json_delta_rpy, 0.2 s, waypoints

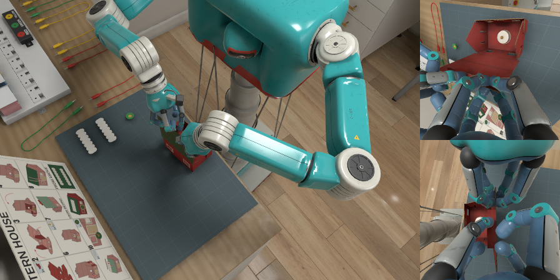R 418 88 215, -1 56 -83, 71 -58 -39, 7, tips 0 -1 124, 19 0 91, 0 19 91, -19 0 91. L 427 132 197, 0 -47 -88, -72 61 -33, 0, tips 0 6 122, 7 0 122, 0 -6 122, -6 0 122. Base. Camera 707 453 1017, -35 -31 -88, -71 70 4

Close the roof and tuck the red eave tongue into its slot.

{"right": {"position": {"x": -0.4, "y": -0.6, "z": 1.6}, "thumb": {"thumb_x": 0.0, "thumb_y": -0.4, "thumb_z": -0.2}, "index": {"index_x": 0.1, "index_y": 0.0, "index_z": -0.1}, "middle": {"middle_x": 0.0, "middle_y": 0.1, "middle_z": -0.1}, "ring": {"ring_x": -0.3, "ring_y": 0.0, "ring_z": 0.2}}, "left": {"position": {"x": 0.0, "y": -0.1, "z": 0.3}, "rotation": {"roll": -0.1, "pitch": 0.0, "yaw": 0.0}, "thumb": {"thumb_x": 0.0, "thumb_y": -20.5, "thumb_z": -15.5}, "index": {"index_x": -29.0, "index_y": 0.0, "index_z": -25.0}, "middle": {"middle_x": 0.0, "middle_y": 30.7, "middle_z": -25.9}, "ring": {"ring_x": 31.2, "ring_y": 0.0, "ring_z": -27.1}}}
